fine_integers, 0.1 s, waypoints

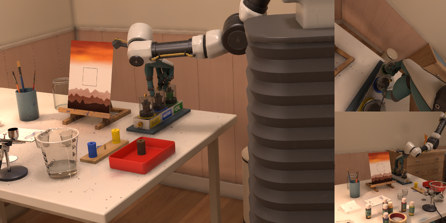R 423 -457 842, 0 0 -100, -41 -91 0, 48, tips 15 15 125, 24 79 126, 7 78 126, -10 40 66, -21 39 59. Base. Camera 205 1306 1338, 10 -95 -31, -99 -9 -6
42334,-45676,84173,30718,-6543,-5,4825,1527,1523,12455,2366,7861,12587,667,7835,12558,-960,3991,6612,-2120,3889,5917,0,0,0

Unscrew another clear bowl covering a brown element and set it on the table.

42234,-45657,84237,30856,-5928,-27,3804,1527,2029,12455,2366,7261,12587,667,7235,12558,-964,3981,6611,-2099,3893,5924,-2,41,8
